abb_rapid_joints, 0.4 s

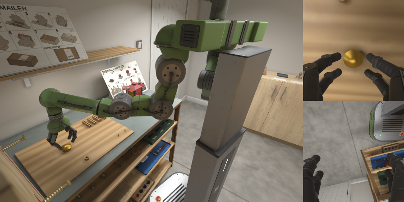R joints 72 -54 88 82 111 158 -51, 164 -462 90, 0 0 -100, 0 100 0, 126, tips 18 -74 147, 18 74 147, -18 74 147, -18 -74 147. L joints 50 9 66 27 133 129 7, 401 586 62, 0 0 -100, -24 97 0, 48, tips 19 32 147, 18 -32 147, -18 -32 147, -18 32 147. Torso joints 730. Base. Camera -325 650 635, 66 -58 -48, -65 -76 3
T_ROB_R: MoveAbsJ [72.5,-53.9,88.0,82.2,111.4,157.6,-51.0], vmax, fine, tool0;
T_ROB_R: g_MoveTo 126.1;
T_ROB_R: Set_thumb [18.4,-73.8,146.7];
T_ROB_R: Set_index [18.4,73.7,146.7];
T_ROB_R: Set_middle [-18.4,73.7,146.7];
T_ROB_R: Set_ring [-18.4,-73.7,146.7];
T_ROB_L: MoveAbsJ [50.4,8.9,66.4,27.5,133.4,129.2,6.8], vmax, fine, tool0;
T_ROB_L: g_MoveTo 48.3;
T_ROB_L: Set_thumb [18.7,32.3,146.9];
T_ROB_L: Set_index [18.4,-32.0,146.6];
T_ROB_L: Set_middle [-18.4,-32.3,146.6];
T_ROB_L: Set_ring [-18.4,31.7,146.5];
Set_torso [730.0];
Set_base [0.0,0.0,0.0];

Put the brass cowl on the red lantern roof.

T_ROB_R: Set_index [18.4,73.6,146.7];
T_ROB_R: Set_middle [-18.4,73.6,146.7];
T_ROB_L: MoveAbsJ [50.3,8.6,66.6,27.6,133.4,129.3,6.9], vmax, fine, tool0;
T_ROB_L: Set_thumb [18.7,32.7,147.0];
T_ROB_L: Set_index [18.4,-31.9,146.6];
T_ROB_L: Set_middle [-18.4,-32.4,146.6];
T_ROB_L: Set_ring [-18.4,32.2,146.5];
Set_base [-0.1,0.0,0.0];
